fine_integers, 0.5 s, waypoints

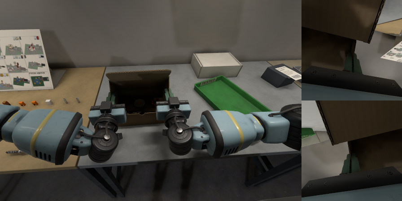R 563 -109 138, 100 -2 -5, 2 100 1, 2. L 561 108 140, 100 0 -5, 0 100 -1, 2. Base. Head -5 46. Camera 177 -7 500, 69 -6 -72, -9 -100 0
56302,-10922,13836,214,16201,-48,236,56139,10830,13969,-113,16226,-56,239,0,0,0,-876,8039

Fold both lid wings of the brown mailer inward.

56302,-10921,13737,147,16208,-119,2536,56104,10763,13976,-100,16254,-140,0,-5,1,0,-871,8039
